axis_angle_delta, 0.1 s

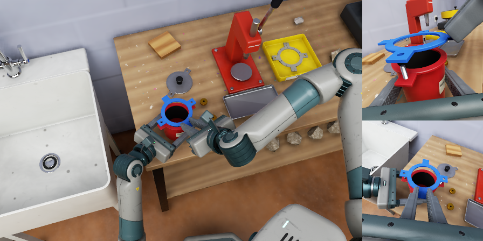R 507 99 143, 61 37 -70, 52 -86 0, 21. L 577 116 43, 69 -67 -26, -70 -72 0, 89. Base. Camera 75 168 1055, 44 -5 -90, -9 -100 1

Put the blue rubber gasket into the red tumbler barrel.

right position: -0.1 0.0 -0.4; gripper: 0.0
left position: 0.0 0.0 0.0; rotation: 0.09 1.00 -0.04 0.2; gripper: 7.9
base: 0.0 0.0 0.0
